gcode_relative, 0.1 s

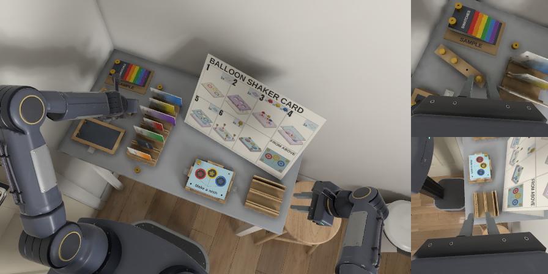R 435 -348 186, -4 50 -87, 100 7 -1, 27. L 545 310 52, 39 15 -91, 36 -93 0, 27. Base. Camera 177 -126 1109, 33 11 -94, 41 -91 4

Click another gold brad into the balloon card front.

T2 G91 G1 X0.6 Y0.9 Z-3.9
